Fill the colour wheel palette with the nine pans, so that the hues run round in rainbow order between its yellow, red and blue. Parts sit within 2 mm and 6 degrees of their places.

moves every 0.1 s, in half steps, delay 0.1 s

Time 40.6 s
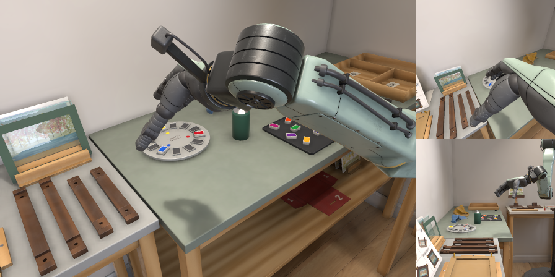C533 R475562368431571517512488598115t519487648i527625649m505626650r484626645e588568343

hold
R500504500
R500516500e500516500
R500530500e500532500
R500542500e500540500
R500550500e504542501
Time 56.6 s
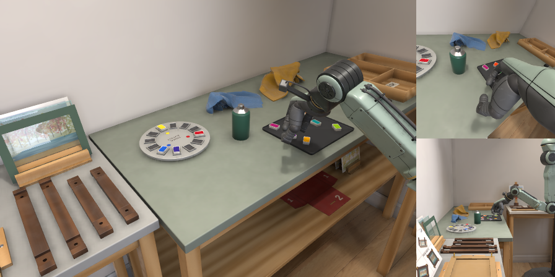C533 R551617435466594507526503597016t523531629i523582630m508552589r487548579e619601343

R579530551501514498500
R556536549
R532536541500504497500
R514528525
R504518511501502498500
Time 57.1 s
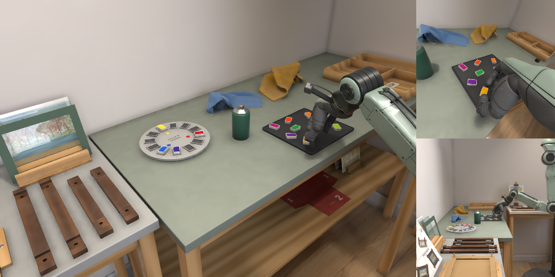C533 R570625447467594509534503594016t523531629i523582630m508552589r487548579e618601339

R500510503
R500506500
hold
hold
hold
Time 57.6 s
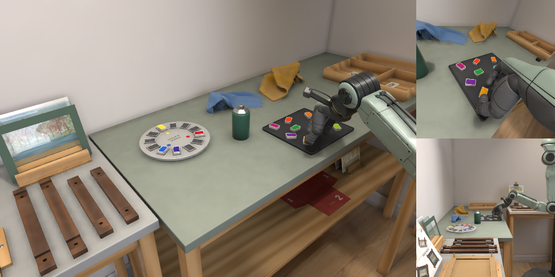C533 R570628449467594509535503594016t523531629i523582630m508552589r487548579e618601339

R500506500
R500514500
R500514500
R500510500t499502500i500499500
R500506500t500505500i501495500
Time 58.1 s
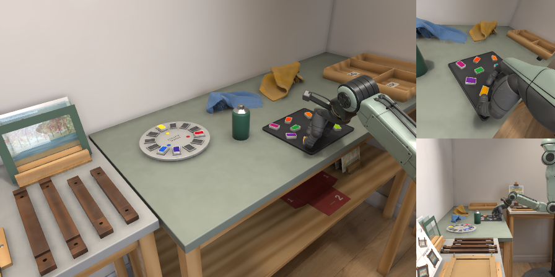C533 R570631449467594510535503594016t523531629i523582630m508552589r487548579e618601339

hold
Ri501495500
Rt500498500i500499500
Rt500500499i500498499m500500498r500500498
Rm500500496r500500496
Rt500502499i500497499
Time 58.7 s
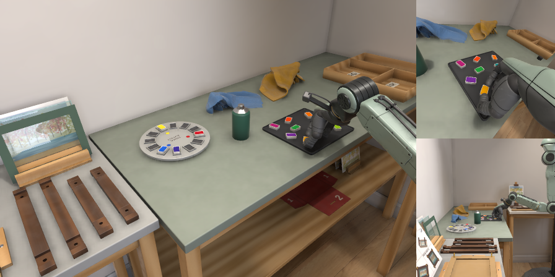C533 R570631449467594510535503594012t522533629i524577630m508552588r487548578e618601339

Rt500503499m500500496r500500496
R499496502m500500497r500501497
R501488506m500500497
R500480513r500501498
R499474532
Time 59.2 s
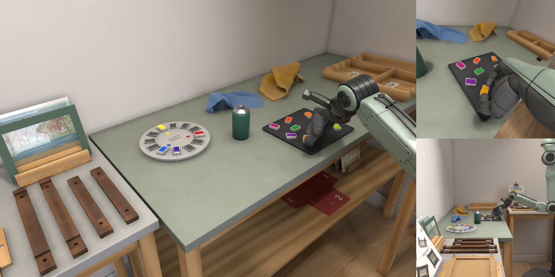C533 R570629450467594510535503594012t522534629i523577631m508552582r487550573e618601340

R495466551500498500500
R483462570500494500500
R469464582500490500500
R455468584500488500500
R443472580502488501500
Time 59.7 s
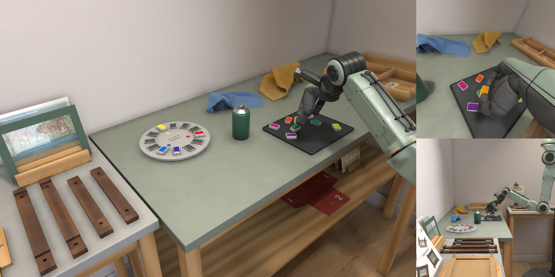C533 R565620467467594508530503595012t522534629i523577631m508552582r487550572e611601356

R433476573502488501500
R425478567502488501500
R417484561502488501500
R412488554502488501500
R410490548502490501500
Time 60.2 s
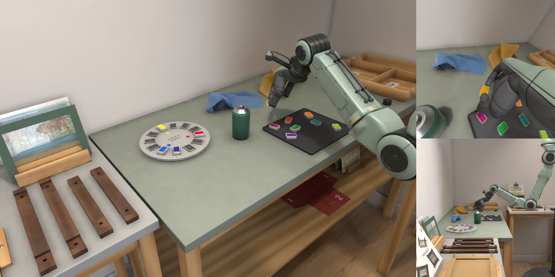C533 R545615486466594504518503598012t522534629i523577631m508552582r487550572e599595379

R406492540502490501500
R403496533502488501500
R400498528502488501500
R398500519502488501500
R397502511502488501500
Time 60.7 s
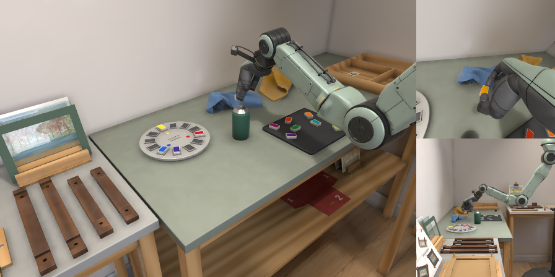C533 R519613496465594500507503600012t522534629i523577631m508552582r487550572e586586394

R396506502500490503500
R395508497500490503500
R397512488502488501500
R400514478502488501500
R402518467502488501500
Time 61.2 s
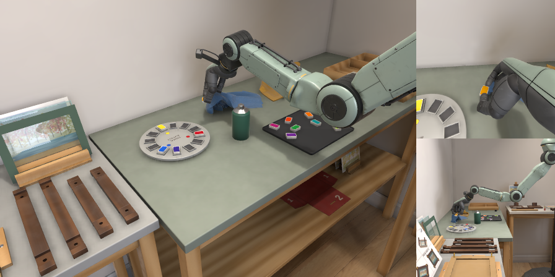C533 R491615495465594496496503600012t522534629i523577631m508552582r487550572e572576401

R408522459502488501500
R421530449500490503500
R432532444500492503500
R451532449
R470528460
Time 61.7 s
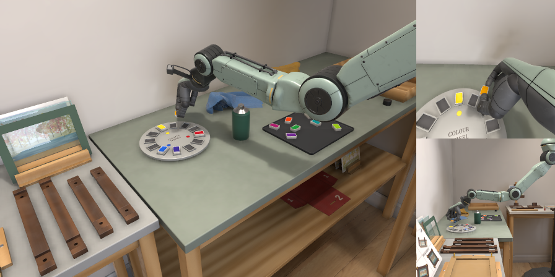C533 R469622483465593493486503599012t522534629i523577631m508552582r487550572e561570399

R488524476
R496516489
R501510496
hold
R500502500
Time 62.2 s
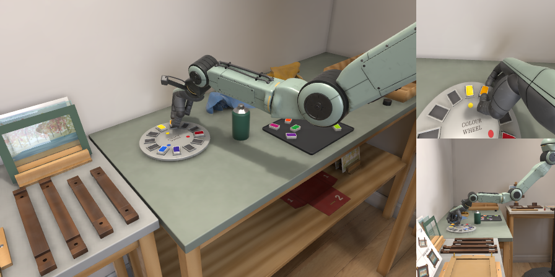C533 R466627479465593493487502599012t522534629i523577631m508552582r487550572e559571396

hold
hold
hold
R501500498499500504500
R501502498498500509500
R503504500499498514500
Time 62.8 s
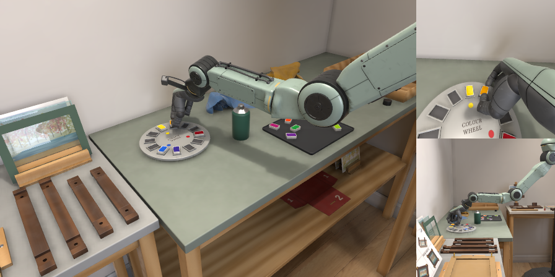C533 R466627478463592492486503599012t522534629i523577631m508552582r487550572e561573396

R503502502498498519500
R503506502496498519500
R502504501497498518500
R502504501499498514500
R502506501
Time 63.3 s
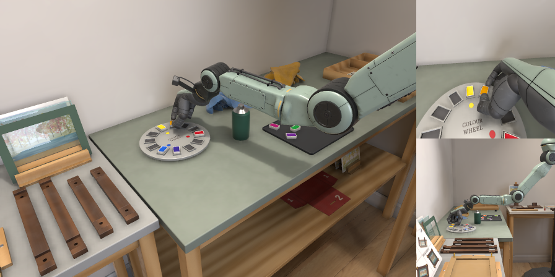C533 R466628479450586490484503599012t522534629i523577631m508552582r487550572e565576395

R500504500499500504500
R498504499t500502499
Rt500501500i500499500
R500498500t500499500i500501500
hold
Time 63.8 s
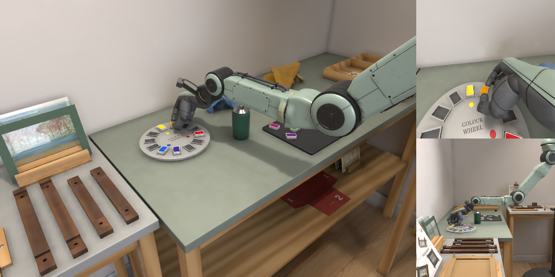C533 R466629479446584489484502599012t522534629i523577631m508552582r487550572e567577395

Rt500498500i500502500
Rt500497500i500504500m500500503r500499503
Rt500498500m500500505r500499505
Rm500500506r500499506
R500498500
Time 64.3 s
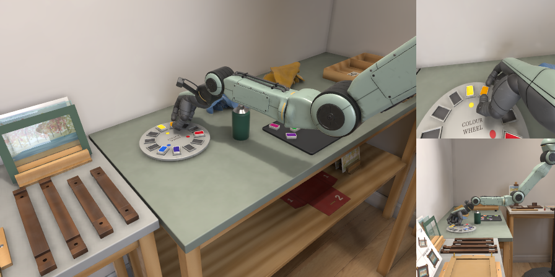C533 R466629479446584489484502599017t522531629i523581631m508552585r487549575e567577395

R500494500m500500503r500500503
R500486503
R502480507
R513466520501502498500
R526456532500506497500
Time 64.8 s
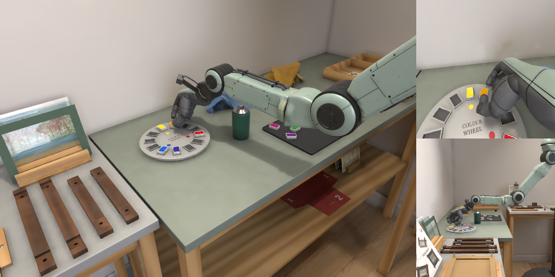C533 R466626479446584489484502599017t522531629i523582631m508552589r487549580e567577395

R547454540500510497500
R569458544501514496500
R584466538500516493500
R592474534500518493500
R595482526500518493500
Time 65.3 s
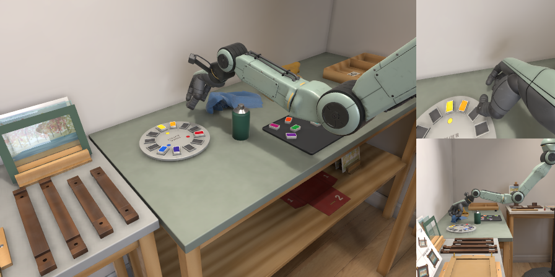C533 R481615490449586495495502600017t522531629i523582631m508552589r487549580e572579397

R597486520500516493500
R601492515498516493500
R602496511498516493500
R601498505499516492500
R602502501499518492500
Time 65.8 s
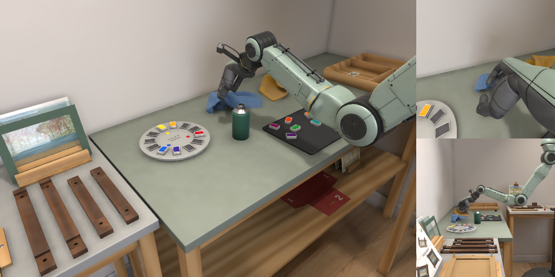C533 R511611496454589504512502599017t522531629i523582631m508552589r487549580e585586393

R602506496498518493500
R600510492498516493500
R600514487499516492500
R600518482498516493500
R598522476498518493500
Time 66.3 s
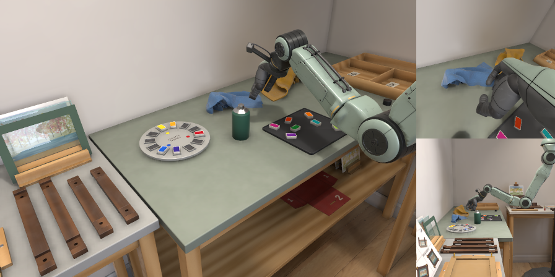C533 R537612494460591509527502596017t522531629i523582631m508552589r487549580e593591387

R593528469498518493500
R580538463498516493500
R567544457498512493500
R543546462498508496500
R523542472
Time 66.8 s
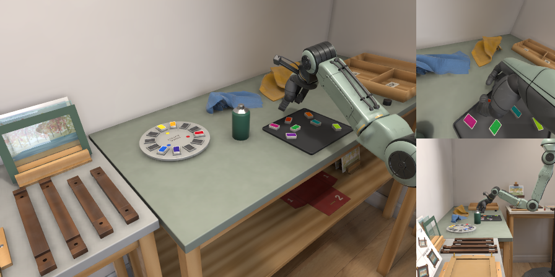C533 R560621485466593513541502591017t522531629i523582631m508552589r487549580e603597374

R509530484
R504518495
R501510498
hold
hold
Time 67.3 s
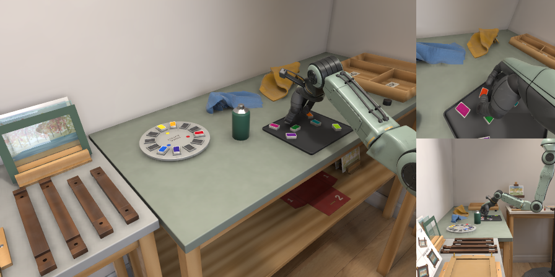C533 R564628482467594513542502590017t522531629i523582631m508552589r487549580e605599368

hold
R500508500
R501516498
R501514498
R500508500t500502500i500498500
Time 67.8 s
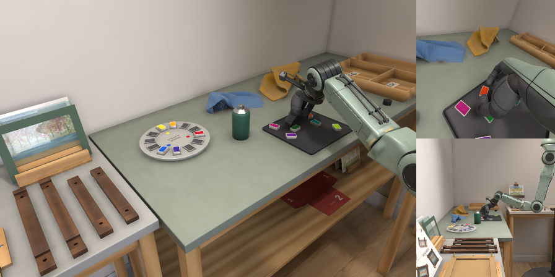C533 R564630481467594513542502591017t522531629i523582631m508552589r487549580e606599368

R500506500t500505500i500495500
Ri500495500
R500502500i501495500
Rt500498499i500499499
Rt500500498i500498498m500500498r500500498
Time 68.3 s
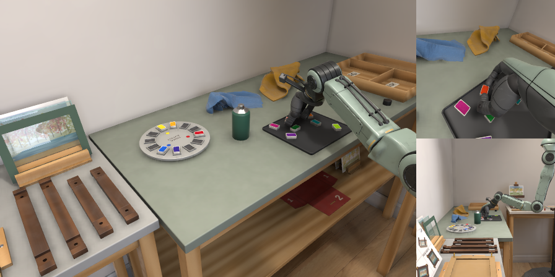C533 R564631481467594513542502591012t522534629i524578631m508552589r487549580e606599367

Rm500500496r500500496
Rt500503500i500498500
R500496500t500502500m500500496r500500496
R500494500m500500496
R498488503t500503499i500497499r500501497
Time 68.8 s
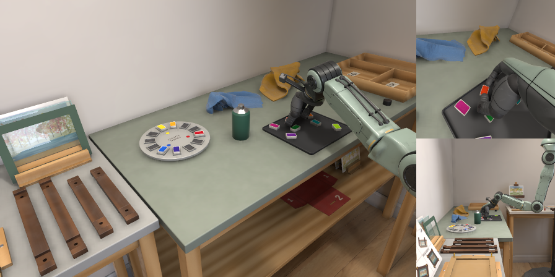C533 R564631481467594513542502591012t522533629i523577631m508552585r487549575e606599367

R497478508m500501498
R492462517500502500500
R484448528500504500500
R469440542498508499500
R452436551498512499500
